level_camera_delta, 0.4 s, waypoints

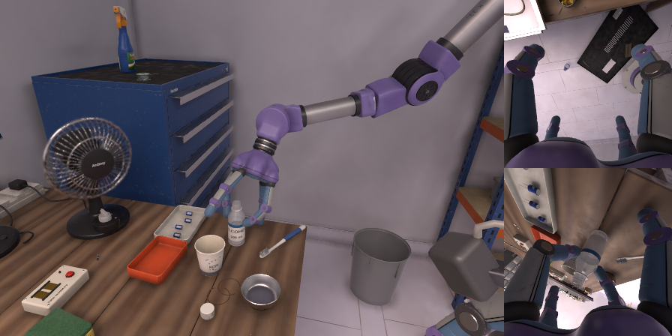R -26 451 681, -34 83 -43, 78 0 -63, 43, tips 0 -33 177, 118 0 176, 0 30 176, -116 0 177. L 199 240 69, 0 100 0, -38 0 93, 195, tips 0 110 179, 110 0 179, 0 -110 179, -110 0 179. Camera 1132, 1 41 91, 100 -2 0

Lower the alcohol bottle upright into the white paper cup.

R500497501500500500505t500498502i528500482m500503502r470500481 L500500500
